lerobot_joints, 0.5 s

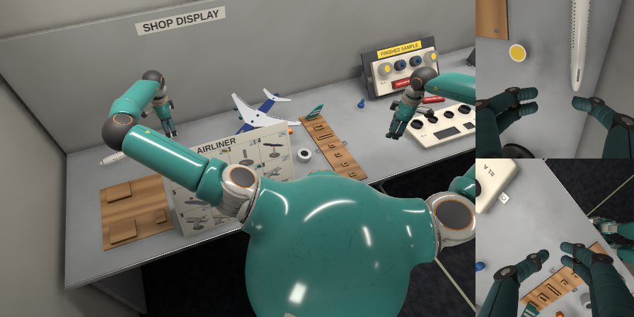R joints 116 70 -107 98 -69 73 54, 488 -252 135, 0 1 -100, -99 17 0, 17, tips 0 -17 145, 12 16 147, -12 17 146. L joints 88 103 -93 83 -72 76 31, 397 586 101, 0 0 -100, 83 56 -1, 46, tips 0 32 129, 12 -30 130, -12 -31 131. Torso joints 472. Base. Camera -313 147 930, 59 14 -80, 19 -98 -3
{"right_j1.pos": 116.3, "right_j2.pos": 69.6, "right_j3.pos": -106.5, "right_j4.pos": 97.9, "right_j5.pos": -68.7, "right_j6.pos": 72.6, "right_j7.pos": 54.3, "right_grip.pos": 13, "right_thumb_x.pos": 0.0, "right_thumb_y.pos": -17.3, "right_thumb_z.pos": 145.5, "right_index_x.pos": 11.5, "right_index_y.pos": 16.4, "right_index_z.pos": 146.9, "right_middle_x.pos": -11.5, "right_middle_y.pos": 16.6, "right_middle_z.pos": 146.4, "left_j1.pos": 88.4, "left_j2.pos": 102.6, "left_j3.pos": -92.8, "left_j4.pos": 83.5, "left_j5.pos": -71.5, "left_j6.pos": 75.5, "left_j7.pos": 30.9, "left_grip.pos": 36, "left_thumb_x.pos": 0.0, "left_thumb_y.pos": 32.2, "left_thumb_z.pos": 129.3, "left_index_x.pos": 11.5, "left_index_y.pos": -30.5, "left_index_z.pos": 130.5, "left_middle_x.pos": -11.5, "left_middle_y.pos": -30.7, "left_middle_z.pos": 130.6, "t1.pos": 472.0, "forward.pos": 0.0, "left.pos": 0.0, "turn_left.pos": 0.0}

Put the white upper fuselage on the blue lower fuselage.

{"right_j1.pos": 115.9, "right_j2.pos": 69.2, "right_j3.pos": -106.7, "right_j4.pos": 97.5, "right_j5.pos": -68.7, "right_j6.pos": 72.4, "right_j7.pos": 54.1, "right_grip.pos": 13, "right_thumb_x.pos": 0.0, "right_thumb_y.pos": -17.7, "right_thumb_z.pos": 145.7, "right_index_x.pos": 11.5, "right_index_y.pos": 16.1, "right_index_z.pos": 146.5, "right_middle_x.pos": -11.5, "right_middle_y.pos": 16.9, "right_middle_z.pos": 146.5, "left_j1.pos": 82.4, "left_j2.pos": 100.7, "left_j3.pos": -101.0, "left_j4.pos": 65.5, "left_j5.pos": -61.9, "left_j6.pos": 69.3, "left_j7.pos": 13.7, "left_grip.pos": 36, "left_thumb_x.pos": 0.0, "left_thumb_y.pos": 32.3, "left_thumb_z.pos": 129.2, "left_index_x.pos": 11.5, "left_index_y.pos": -31.2, "left_index_z.pos": 129.9, "left_middle_x.pos": -11.5, "left_middle_y.pos": -30.3, "left_middle_z.pos": 130.8, "t1.pos": 473.5, "forward.pos": 0.2, "left.pos": 0.0, "turn_left.pos": 0.0}
